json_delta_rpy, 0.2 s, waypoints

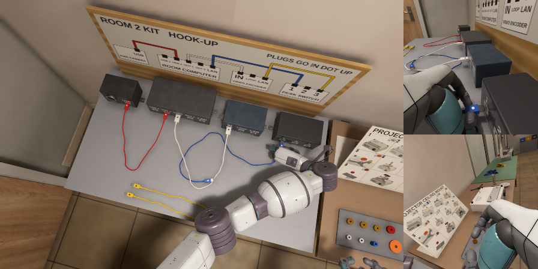R 606 -196 275, 59 43 -69, 57 -82 -3, 14, tips 24 34 133, 26 82 135, 9 54 93. L 832 169 32, 41 29 -86, 51 -86 -4, 2, tips 25 -41 133, 27 -71 136, 9 -56 77. Base. Camera 402 260 1160, 22 18 -96, 65 -76 0

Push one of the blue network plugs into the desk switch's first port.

{"right": {"position": {"x": 0.0, "y": 0.2, "z": -0.1}, "grip": 0.11, "thumb": {"thumb_x": 0.1, "thumb_y": -0.2, "thumb_z": 0.0}, "middle": {"middle_x": 0.0, "middle_y": 0.4, "middle_z": -0.5}}, "left": {"position": {"x": 0.8, "y": 0.8, "z": 0.1}, "rotation": {"roll": 0.7, "pitch": -0.1, "yaw": -0.5}, "grip": 0.00, "thumb": {"thumb_x": 1.8, "thumb_y": -11.2, "thumb_z": -5.0}, "index": {"index_x": 2.0, "index_y": 12.0, "index_z": -6.0}, "middle": {"middle_x": 0.0, "middle_y": 0.0, "middle_z": 0.1}}, "base": {"forward": 0.1, "left": 0.0, "turn_left": 0.0}}
